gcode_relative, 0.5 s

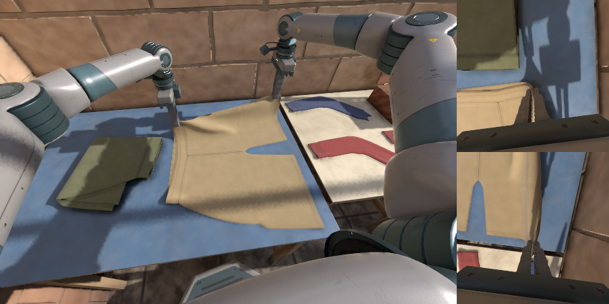R 722 -448 109, 1 0 -100, 98 -20 1, 7. L 730 -8 69, 0 0 -100, 98 -21 0, 7. Base. Head -19 50. Camera 129 -27 565, 60 -21 -77, -32 -95 0

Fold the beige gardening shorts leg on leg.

T1 G91 G1 X-40.2 Y9.4 Z47.9 A0.0 B0.2 C-0.5 S7.7
T2 G91 G1 X-23.8 Y5.9 Z27.9 A0.0 B0.0 C0.0 S6.9
